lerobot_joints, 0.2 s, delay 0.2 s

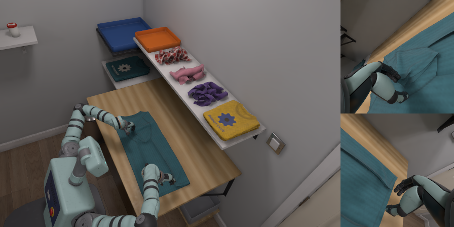R joints 154 70 -115 118 -123 82 -111, 592 -161 82, 0 0 -100, 97 -23 0, 35, tips 13 15 104, 18 63 105, 3 63 105. L joints 89 90 -47 126 103 -115 124, 565 304 43, 0 0 -100, -87 -49 0, 36, tips 13 -15 104, 17 -63 106, 3 -63 105. Torso joints 45. Base. Camera 217 -704 1330, 38 58 -72, 87 -48 7
{"right_j1.pos": 153.8, "right_j2.pos": 70.3, "right_j3.pos": -114.7, "right_j4.pos": 118.4, "right_j5.pos": -123.3, "right_j6.pos": 82.2, "right_j7.pos": -111.1, "right_grip.pos": 44, "right_thumb_x.pos": 12.9, "right_thumb_y.pos": 15.4, "right_thumb_z.pos": 104.4, "right_index_x.pos": 17.7, "right_index_y.pos": 63.3, "right_index_z.pos": 105.4, "right_middle_x.pos": 3.3, "right_middle_y.pos": 63.4, "right_middle_z.pos": 105.5, "left_j1.pos": 88.9, "left_j2.pos": 90.5, "left_j3.pos": -47.4, "left_j4.pos": 126.2, "left_j5.pos": 103.5, "left_j6.pos": -114.6, "left_j7.pos": 124.4, "left_grip.pos": 44, "left_thumb_x.pos": 12.6, "left_thumb_y.pos": -15.0, "left_thumb_z.pos": 104.2, "left_index_x.pos": 17.4, "left_index_y.pos": -63.4, "left_index_z.pos": 105.6, "left_middle_x.pos": 3.4, "left_middle_y.pos": -62.9, "left_middle_z.pos": 105.3, "t1.pos": 44.8, "forward.pos": 0.0, "left.pos": 0.0, "turn_left.pos": 0.0}

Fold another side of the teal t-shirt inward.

{"right_j1.pos": 153.8, "right_j2.pos": 70.3, "right_j3.pos": -114.7, "right_j4.pos": 118.4, "right_j5.pos": -123.3, "right_j6.pos": 82.2, "right_j7.pos": -111.1, "right_grip.pos": 44, "right_thumb_x.pos": 12.8, "right_thumb_y.pos": 15.2, "right_thumb_z.pos": 104.3, "right_index_x.pos": 18.0, "right_index_y.pos": 64.2, "right_index_z.pos": 105.4, "right_middle_x.pos": 3.8, "right_middle_y.pos": 63.3, "right_middle_z.pos": 105.1, "left_j1.pos": 86.3, "left_j2.pos": 89.6, "left_j3.pos": -48.6, "left_j4.pos": 127.1, "left_j5.pos": 99.6, "left_j6.pos": -113.1, "left_j7.pos": 126.1, "left_grip.pos": 44, "left_thumb_x.pos": 12.8, "left_thumb_y.pos": -14.6, "left_thumb_z.pos": 104.4, "left_index_x.pos": 17.4, "left_index_y.pos": -63.4, "left_index_z.pos": 105.6, "left_middle_x.pos": 3.2, "left_middle_y.pos": -62.9, "left_middle_z.pos": 105.1, "t1.pos": 44.8, "forward.pos": -0.2, "left.pos": 0.0, "turn_left.pos": 0.0}
